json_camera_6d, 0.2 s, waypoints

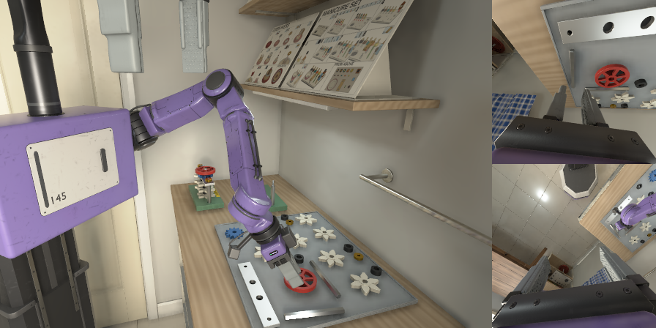R -79 -103 288, -1 95 30, 39 -28 88, 94. L 113 258 675, 50 82 26, 3 -31 95, 30. Base. Camera 572, 1 -95 -30
{"right": {"position": [-0.079, -0.103, 0.288], "rotation": [-0.919, -0.128, 0.372, 0.393, -0.275, 0.877], "gripper": 0.094}, "left": {"position": [0.113, 0.258, 0.675], "rotation": [-0.863, 0.472, 0.180, 0.028, -0.311, 0.950], "gripper": 0.030}, "base": [0.000, 0.000, 0.000]}

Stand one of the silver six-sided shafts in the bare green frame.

{"right": {"position": [-0.079, -0.103, 0.288], "rotation": [-0.920, -0.129, 0.371, 0.393, -0.276, 0.877], "gripper": 0.094}, "left": {"position": [0.134, 0.282, 0.676], "rotation": [-0.849, 0.526, 0.046, -0.137, -0.303, 0.943], "gripper": 0.030}, "base": [0.000, 0.000, 0.000]}
